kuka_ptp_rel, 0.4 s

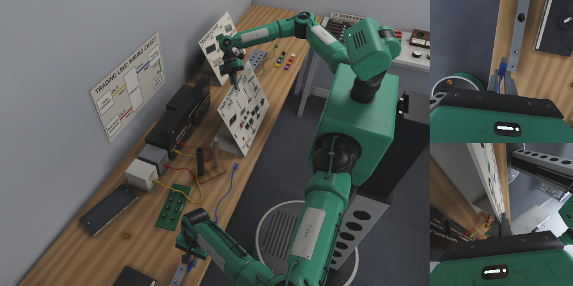R joints 94 49 -104 84 -46 87 -54, 569 -250 246, -44 47 -76, -87 -1 50, 3. L joints 73 90 -96 117 66 -77 123, 405 552 118, 1 25 -97, 100 0 1, 14. Torso joints 679. Base. Camera 161 886 1192, 28 -60 -75, -91 -41 -1

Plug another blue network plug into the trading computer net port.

R: PTP_REL {A1 -0.14, A2 0.27, A3 0.01, A4 0.62, A5 0.06, A6 -0.39, A7 0.49}
R: GRIP(0.0)
L: GRIP(0.0)
